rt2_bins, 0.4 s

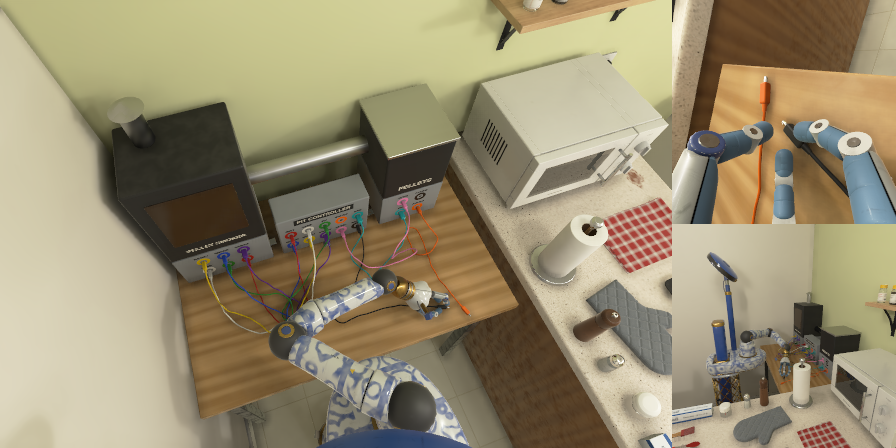R 324 -261 34, -30 -71 -64, 24 60 -77, 23, tips 0 -20 147, 17 10 147, -17 10 147. Base. Camera 9 180 1335, 47 -15 -87, -32 -95 -1

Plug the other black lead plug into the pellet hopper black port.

0 127 125 114 128 128 128 213 128 128 128 128 128 128 128 128 128 128 128 128
